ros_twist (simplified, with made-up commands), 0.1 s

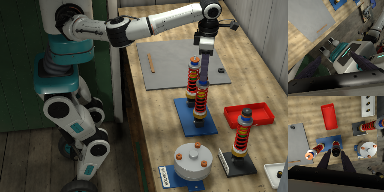R 503 -524 261, 0 1 -100, -35 -94 -1, 42. L 276 92 466, -28 -31 -91, -51 -76 42, 128. Base. Camera 76 -1685 1124, 14 77 -62, 98 -18 -1

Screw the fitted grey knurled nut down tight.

right_twist: {linear: {x: 0.000, y: 0.000, z: 0.000}, angular: {x: 0.00, y: 0.00, z: 0.00}}
right_gripper: {position: 0.002}
left_twist: {linear: {x: 0.000, y: 0.000, z: 0.000}, angular: {x: 0.00, y: 0.00, z: 0.00}}
left_gripper: {position: 0.128}
cmd_vel: {linear: {x: 0.000, y: 0.000}, angular: {z: 0.00}}
